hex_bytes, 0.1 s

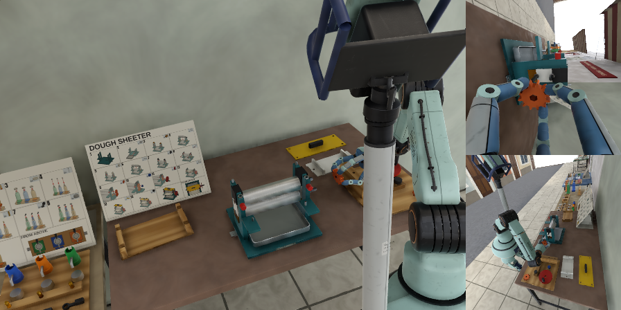R 298 824 1029, -90 21 -37, -38 -79 49, 37, tips 0 -34 146, 8 5 146, -31 17 146. Base. Camera 978, -5 57 82, 100 10 0

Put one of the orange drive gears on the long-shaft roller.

7B27E184977D837811D928008008008107FC80D800800800800800800
